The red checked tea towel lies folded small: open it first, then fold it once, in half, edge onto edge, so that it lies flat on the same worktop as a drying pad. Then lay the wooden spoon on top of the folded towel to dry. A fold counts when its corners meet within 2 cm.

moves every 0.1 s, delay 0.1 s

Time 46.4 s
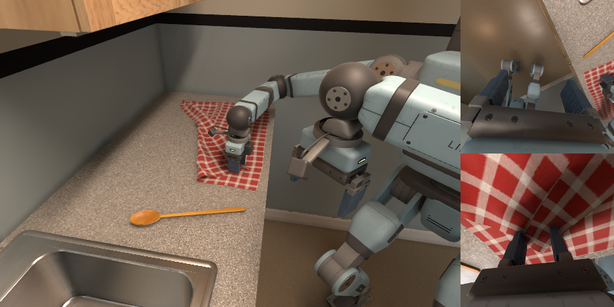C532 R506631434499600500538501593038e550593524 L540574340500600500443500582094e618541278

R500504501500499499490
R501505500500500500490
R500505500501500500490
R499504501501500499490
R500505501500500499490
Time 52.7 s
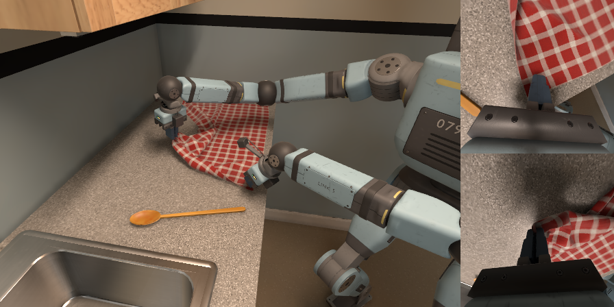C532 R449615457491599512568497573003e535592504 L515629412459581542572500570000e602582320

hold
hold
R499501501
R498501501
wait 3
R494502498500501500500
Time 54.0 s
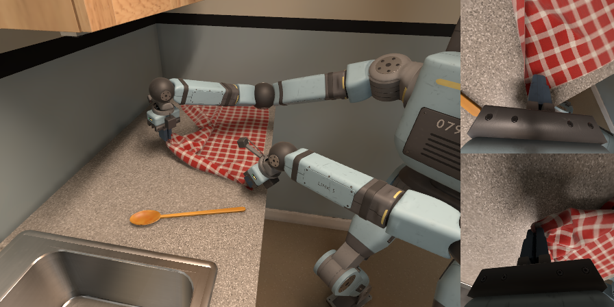C532 R441616454491599513571497570003e530592494 L515629412459581542572500570000e602582320

R480502491501503502500
R481502491501503502500
R482503492
R485503492501502501496
R491501495
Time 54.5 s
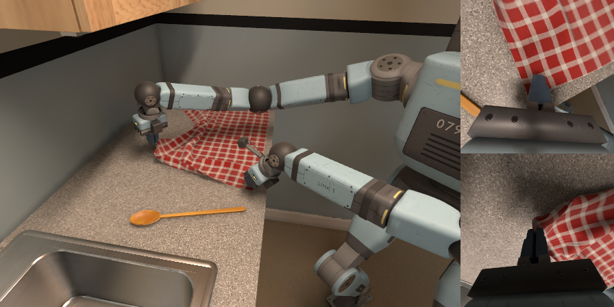C532 R432617448490598515574498567003e525590482 L515629412459581542572500570000e602582320

hold
R500501500499500500509
hold
R499501500500500500500
hold
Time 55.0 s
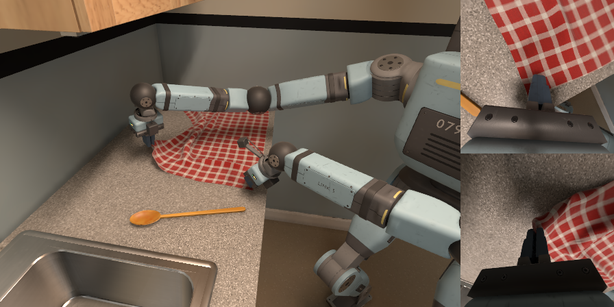C532 R431616447489598515575498566003e525590481 L515629412459581542572500570000e602582320

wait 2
R491502492499501499490
R483504484497503499500
R481506476497504499500
R482507472496504498500
R485507468496504498500
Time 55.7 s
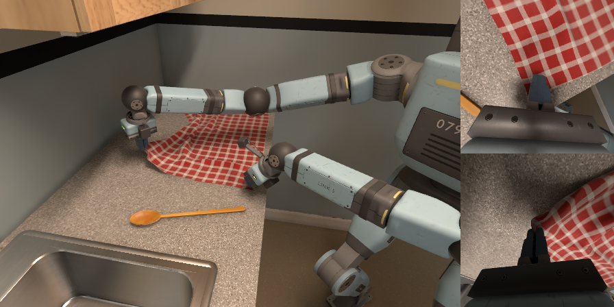C532 R424618439492599511578499563002e520586465 L515629412459581542572500570000e602582320

R488508467497504499500
R491508472497504499500
R494506479497503499500
R497504488
hold
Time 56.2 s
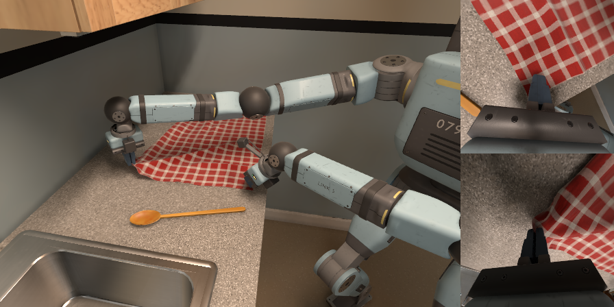C532 R420621424496600506582500557002e518579448 L515629412459581542572500570000e602582320

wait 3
R499501500
hold
R500504503503501502500
R501511510508501505500
R501517513511500506500
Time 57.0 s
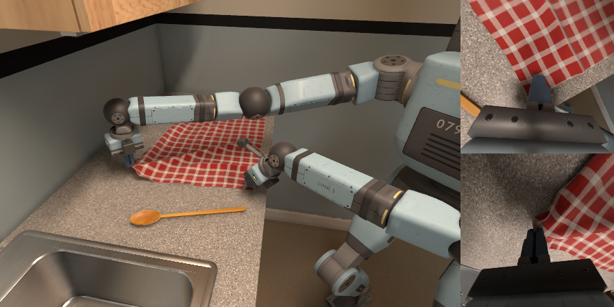C532 R420622424494600508582500557002e519580450 L515629412459581542572500570000e602582320

R501520510511500507500e505517517
R500518504509500506500
R500512502
R498507498501500500521
R495503495
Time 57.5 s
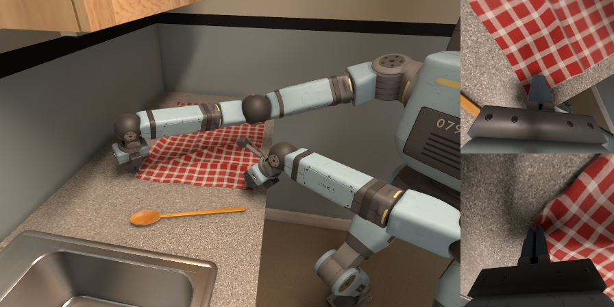C532 R421630428483596524582500557002e521588457 L515629412459581542572500570000e602582320

R492503494500500500540
R490503496500500500532
R492503497
R497503498
R498499498
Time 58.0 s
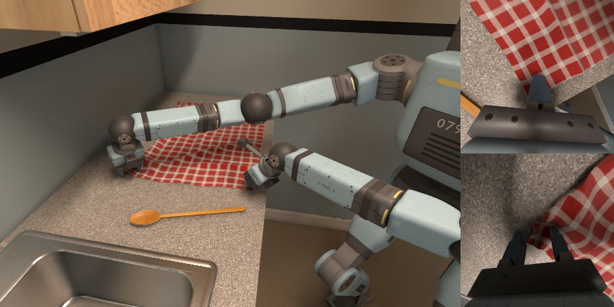C532 R418630426484596524582500557045e520583448 L515629412459581542572500570000e602582320

R498492501
R498481502
R499469502
R499472500
R499487500
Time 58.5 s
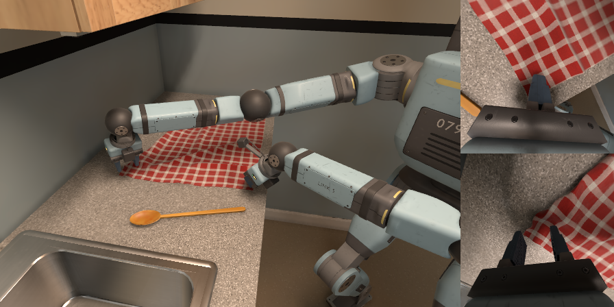C532 R417620426483596524582500557045e519580449 L515629412459581542572500570000e602582320

R499499500
hold
hold
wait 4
R503498515500500500460
R507494533500500501460
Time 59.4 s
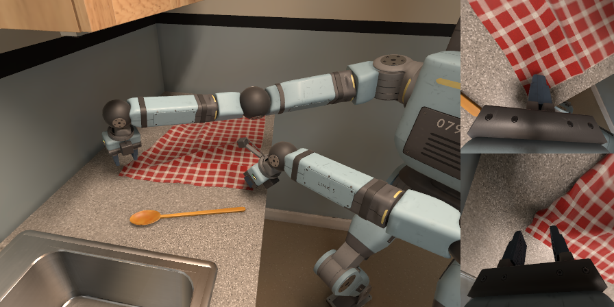C532 R417618426483596524582500557045e519581453 L515629412459581542572500570000e602582320

R509493551499500502460
R511494559499500502468e512511561
R513495563500500502500e514506561
R513496563500500502500
R512497563500499502500
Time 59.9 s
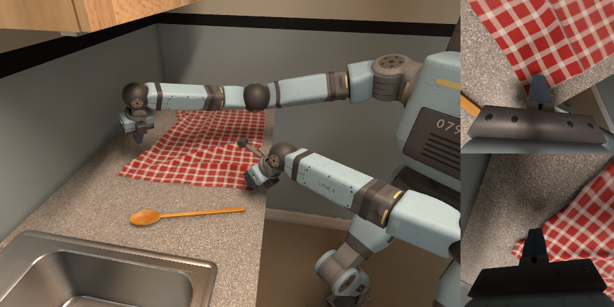C532 R422614453480595523582503557000e523586479 L515629412459581542572500570000e602582320

R512498563500499502500
R513499563500500502500
R513499563
R512500563500500502500
R512501563500500502500
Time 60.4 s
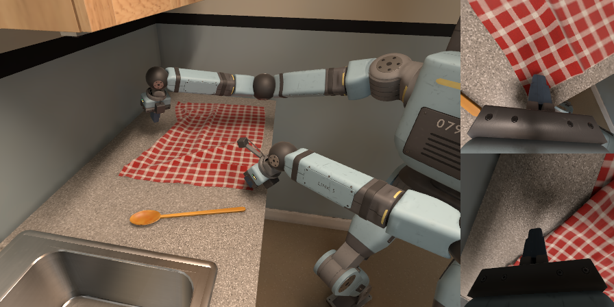C532 R428612492476594523581507558000e536584510 L515629412459581542572500570000e602582320

R512501563500500502500e522485534
R512502562500500502500e523482532
R513504562500499502500
R513505562500499502500
R512506563500500502500
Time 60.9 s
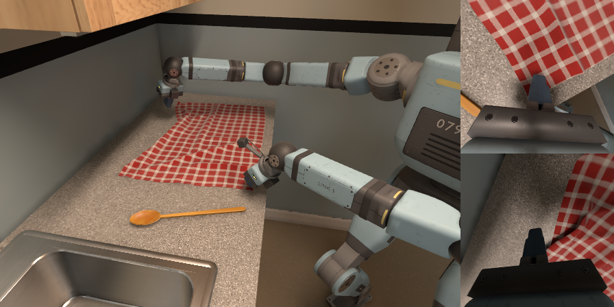C532 R433613524471593522580510559000e546577525 L515629412459581542572500570000e602582320

R512509562500500502500
R512517559500500502500
R511523555500500502500
R507528537500500502500
R503529518
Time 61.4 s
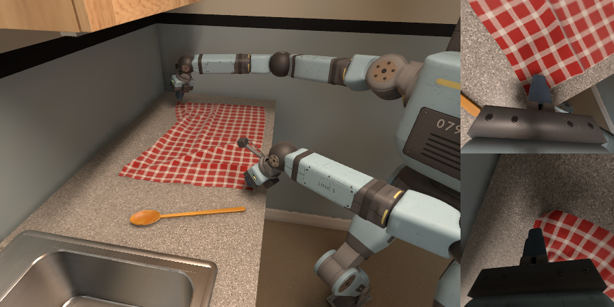C532 R439620558468592522580514559000e553571533 L515629412459581542572500570000e602582320

R500524505
R499517502
R499510506
R499505513
R497505519
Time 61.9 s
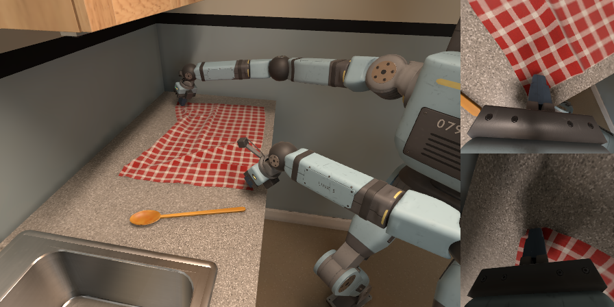C532 R440630565466592522580515559000e551576531 L515629412459581542572500570000e602582320

R497505521
R498505520
R498505516
R498505509
hold
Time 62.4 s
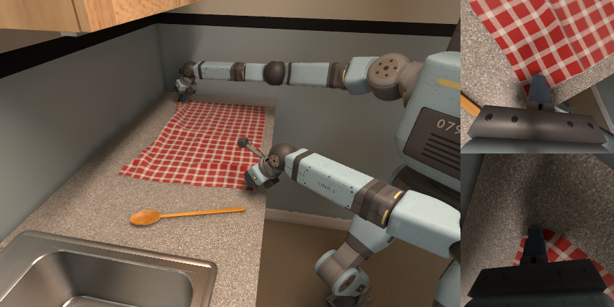C532 R439630574466592521579515559000e545579524 L515629412459581542572500570000e602583320

R499505502
hold
hold
hold
L499506497
L498506494e500498496
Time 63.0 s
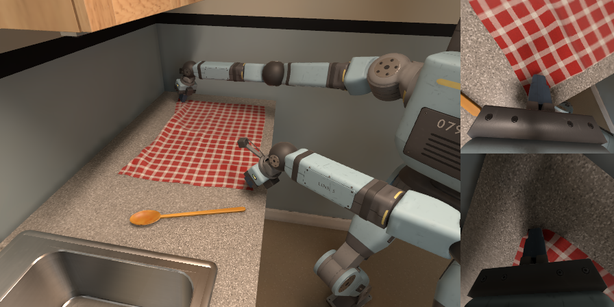C532 R439630575466592522580515559000e545579524 L515629412459581542572500570000e602583320

L497506491
R498504500 L497505490
R498496500 L497498493
R498487498501498500540 L499488495
R497480488504492498540 L504475492
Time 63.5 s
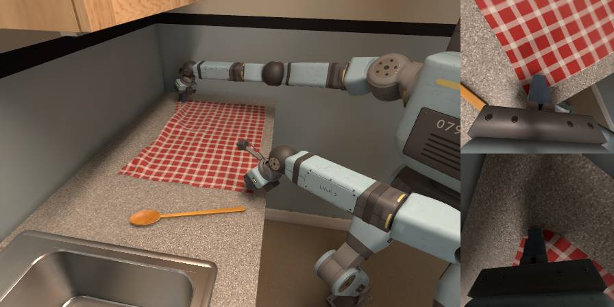C532 R438628575467592522579515559000e546578525 L515628409460581542572500570000e602581317

R496476473507484495540 L509467484
R493477458509477493521 L515467471e505480464
R489481447511472491500 L521471461e510482453
R488483442512469490500 L525476455e515486448
R488484441512469489500 L526480453e519489448
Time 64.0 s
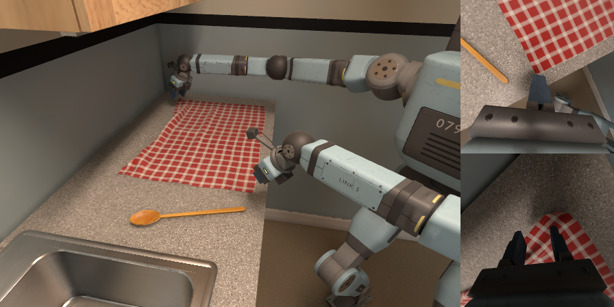C532 R435617554468591525550494586044e549573529 L523611395459581542571500570000e607571296

R488486441512469489500 L527483451e523490448
R488488440512469489500 L527486451
R488489440512469489500 L527487450
R488491441511470489500e482505479 L526488452
R488494441511470489500 L522491461
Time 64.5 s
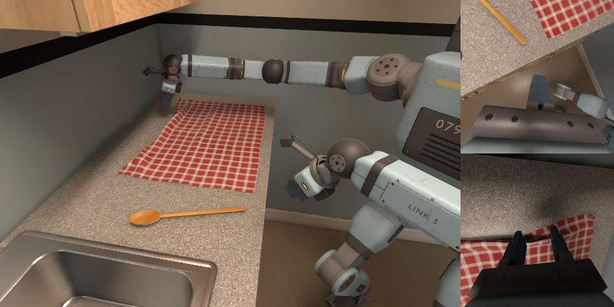C532 R430609520471591528489467594044e541577520 L540602369459581542571500570000e623567269

R488496441511469489500 L516495473
R488498441510469488500 L507499486
R487498440510470487500 L501500495
R487498440511470488500
R488498440511469488500
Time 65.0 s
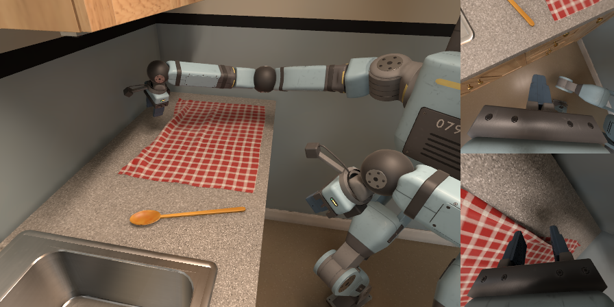C532 R425607486473591532433459562044e530580502 L546600359460581542572500570000e629567263

R488499440510470487500
R488501440510470487500
R488504440510469487500
R488506441509470487500
R488508440509470486500
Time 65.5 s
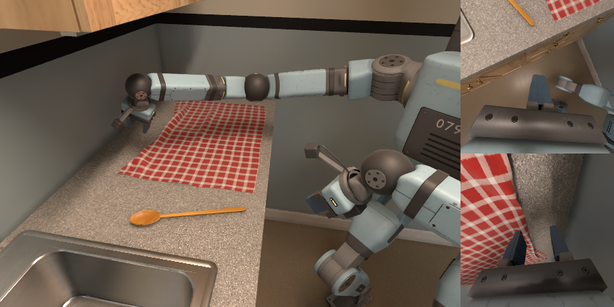C532 R420607456475590535405470510044e522579481 L546600359460581542572500570000e629567263

R489510442509471486500
R491510453508476489500
R494509467505483493500
R497505484502491496500
R499502496 L501500501
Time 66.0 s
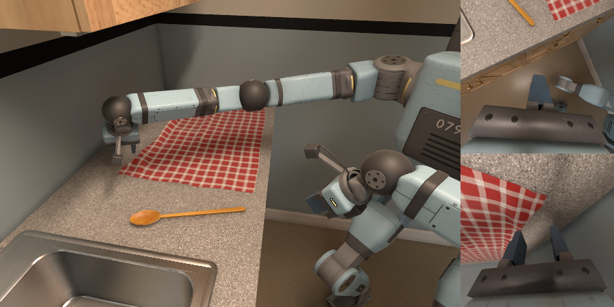C532 R416612427478590538409495459044e518574450 L546600359460581542572500570000e629567263

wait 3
R500500500 L500500500
hold
hold
R500499500
hold
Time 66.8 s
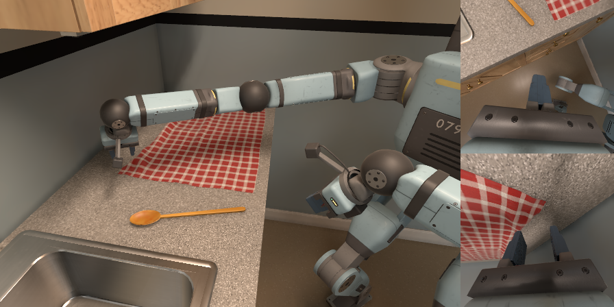C532 R416613427478590538409495459044e518574450 L546600359460581542572500570000e629567263

hold
hold
R499515504502498500500
R497530508504495499500
R496537508504495498500
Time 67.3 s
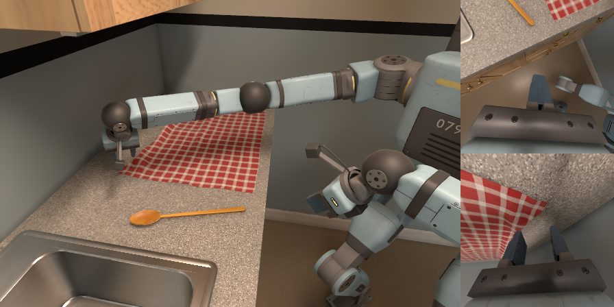C532 R416617428477589539410496456044e518575450 L546600359460581542572500570000e629567263

R497534505503496498500
R499525502502497499500
R500516500
R500508501 L500500500
R499507502500500500490
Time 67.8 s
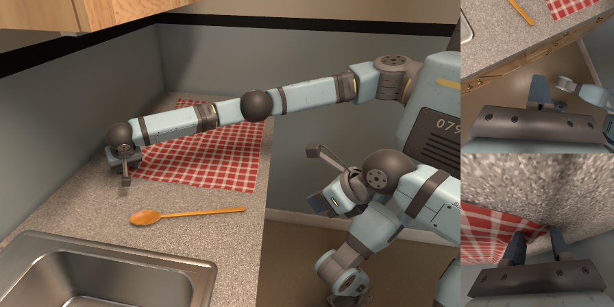C532 R415629430476588542413499451044e519580444 L546600359459581542572500570000e629567263

R499507501500500500490
R500507500500500500490
R500507501500500499490
R499507502500500499490
R499507501500501500490
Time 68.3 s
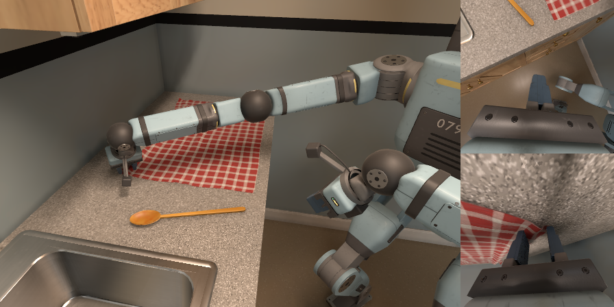C532 R415629430476588541413500451027e519580444 L546600359459581542572500570000e629567263

R500507500501501500490
R500507501501500500490
R499507502500500499491
R499507502500500499492
R500504500
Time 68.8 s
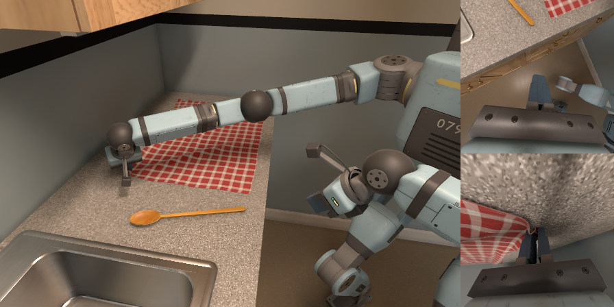C532 R414629430476588542413500451006e519580444 L546600359459581542572500570000e629567263

R500490500
R500476500500500500495
R501478500
hold
hold
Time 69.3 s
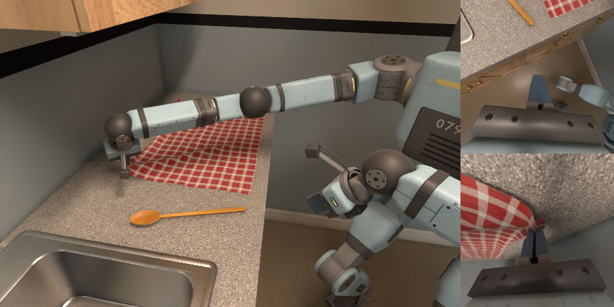C532 R415622430476588542413499451002e518578448 L546600359460581542572500570000e629567263

R499501500
hold
hold
hold
R500499499
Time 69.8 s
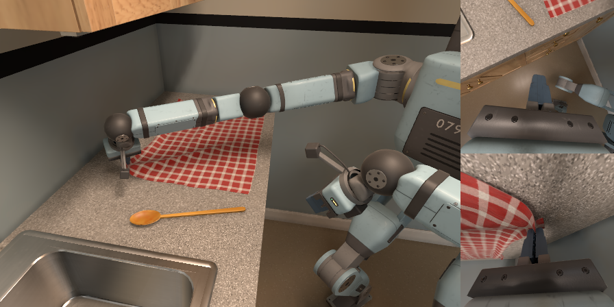C532 R415622430476588542413500451002e518578448 L546600359460581542572500570000e629567263

hold
hold
hold
hold
R507496504498504501500e501501521
R516491507496507502500e502505540
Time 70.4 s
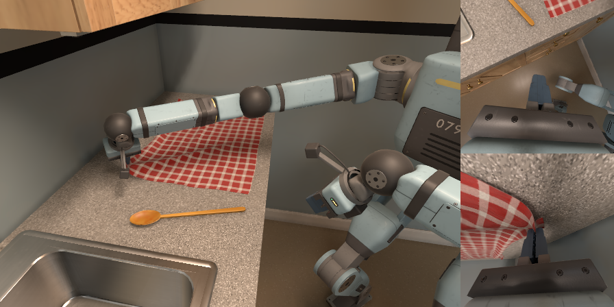C532 R415622430476588542412499452002e518578452 L546600359460581542572500570000e629567263

R525486512495510503500e506508551
R530483513494513504500
R531482515493514504500
R531482515493514504500
R531483516494515503500
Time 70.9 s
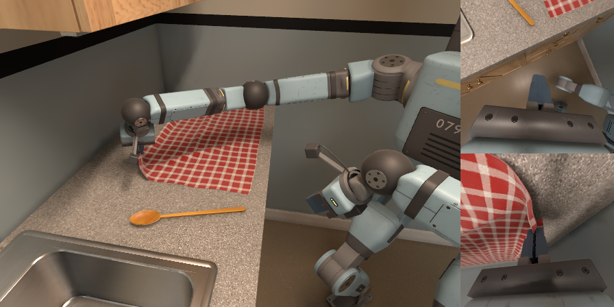C532 R428614436478590537405490470002e521582474 L546600359460581542572500570000e629567263

R530483516494515503500
R530483516494515503500
R531483516494515503500
R531483516494515503500
R532484514494515502500e515494531
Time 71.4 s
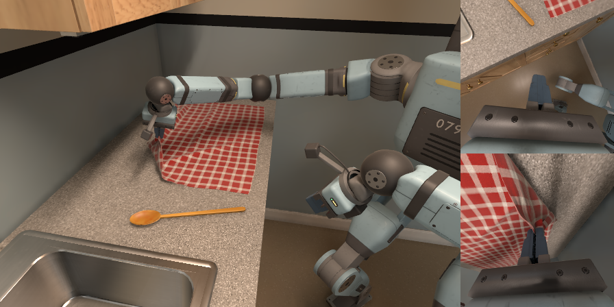C532 R446604446482593531402480502002e529582498 L546600359460581542572500570000e629567263

R533485511494515502500
R534485509494515502500
R535486505494515502500e515488527
R536488501494515502500e514487524
R537489496494515502500e513490520
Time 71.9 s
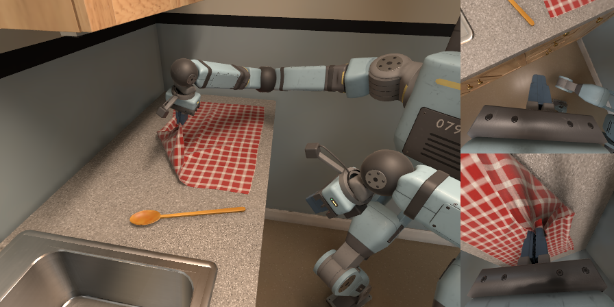C532 R462596452485595526407478528002e535578511 L546600359460581542572500570000e629567263

R536492491495515501500e510490515
R535496487495515501500e508490512
R534498484494516501500e507493510
R534501481494516501500
R532504479495515500500
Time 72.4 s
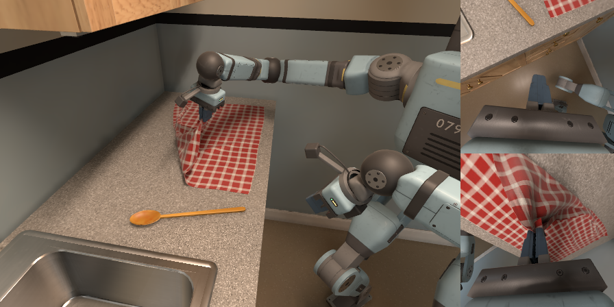C532 R484593446489598519421480558002e540573520 L546600359460581542572500570000e629567263

R529508477495515500500
R527511475495515500500
R524514473496511500500
R521517473496507499500
R518520473496503498500
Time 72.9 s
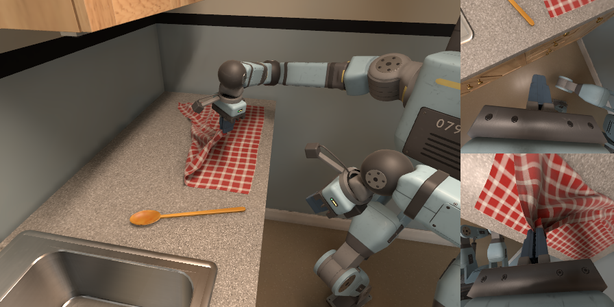C532 R498597435492599514437484576002e540577518 L546600359460581542572500570000e629567263

R514522474496501498500
R512525473496500498500
R509527474496500498500
R506528475496500499500
R504527478497500499500
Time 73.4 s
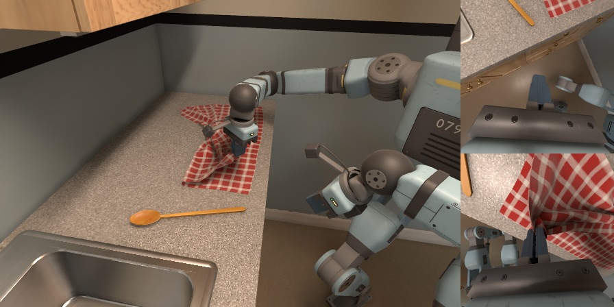C532 R507612419497600506439493579002e536587509 L546600359460581542572500570000e629567263

R502516487498500499500
hold
hold
hold
hold
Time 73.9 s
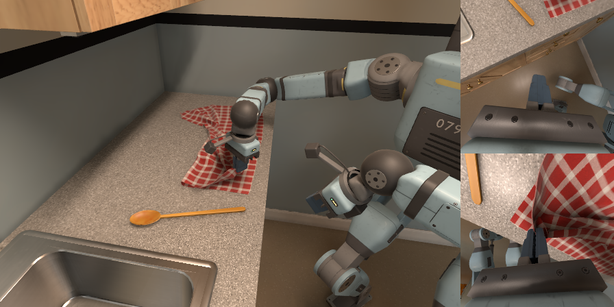C532 R508618414498600504439495579002e536590507 L546600359460581542572500570000e629567263

hold
R499501500
hold
R500501500
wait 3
R500513490498500499500e498504495
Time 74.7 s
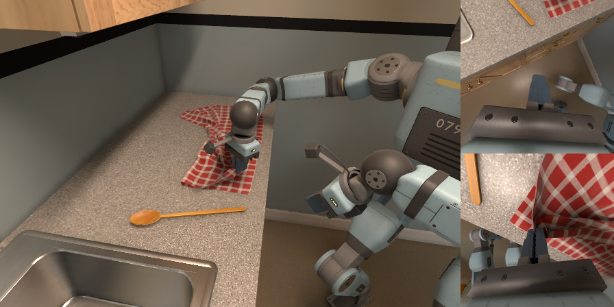C532 R508618414498600504439495579002e536590507 L546600359460581542572500570000e629567263

R500526481497500498500
R500525482498500499500
R499517489498500500500
R499508495
hold
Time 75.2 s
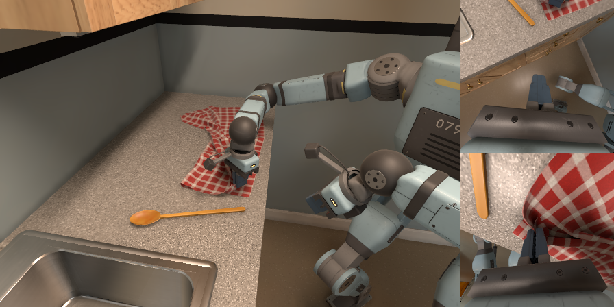C532 R508628408499600501439499579002e535595503 L546600359460581542572500570000e629567263

hold
hold
R504500494
R508500488500500499523
R507500492
R503500499500500500540
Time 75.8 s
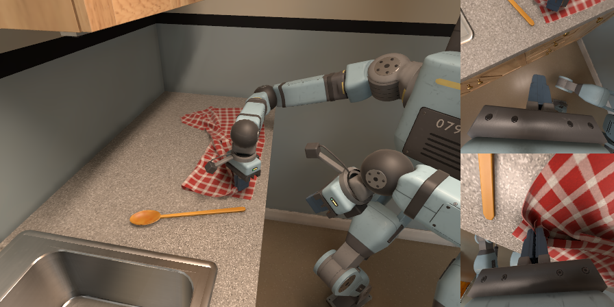C532 R510629404500600500439500579021e535596500 L546600359460581542572500570000e629567263

R500500500
R499500499
R500502500
R502504499
R506504491
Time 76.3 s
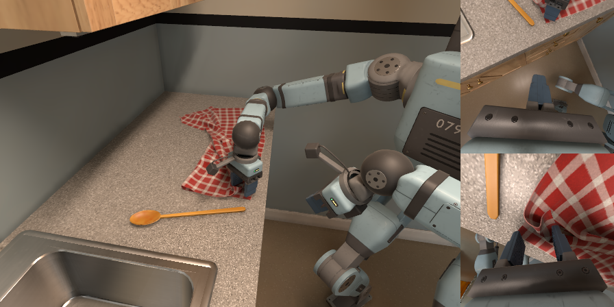C532 R511629404500600500439500579050e535596500 L546600359460581542572500570000e629567263

R510503482
R513502476
R515500475
R513493480
R508485487
